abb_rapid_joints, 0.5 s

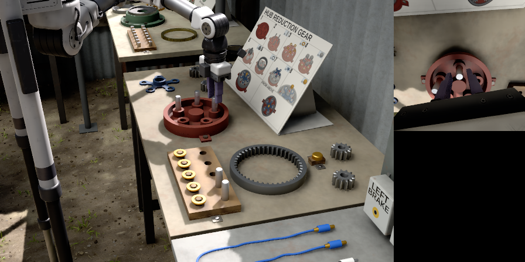R joints -41 101 98 118 84 78 105, 656 -127 80, 1 -1 -100, 0 -100 1, 34. Torso joints 681. Base. Camera -37 -1267 726, 42 76 -50, 87 -49 -1
MoveAbsJ [-41.1,100.8,97.8,117.6,84.1,77.7,104.9], vmax, fine, tool0;
g_MoveTo 34.0;
Set_torso [680.5];
Set_base [0.0,0.0,0.0];

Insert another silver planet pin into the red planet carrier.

MoveAbsJ [-31.5,104.2,93.4,119.2,79.2,80.1,93.8], vmax, fine, tool0;
g_MoveTo 37.0;
Set_base [-0.1,0.1,0.0];
